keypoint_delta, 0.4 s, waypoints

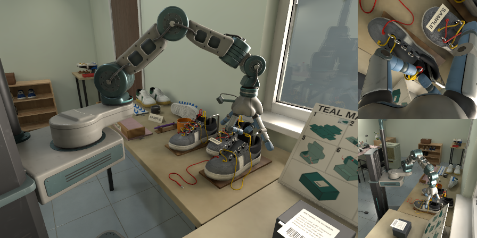R 243 332 696, 0 100 0, 90 0 44, 12, tips 0 -16 128, 122 0 140, 0 16 128, -122 0 140. Base. Camera 456, 0 35 94, 100 0 0

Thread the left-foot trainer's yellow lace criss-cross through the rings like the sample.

R507501487496500498504500502t500499500i502500498m500500500r499500499 B500500500
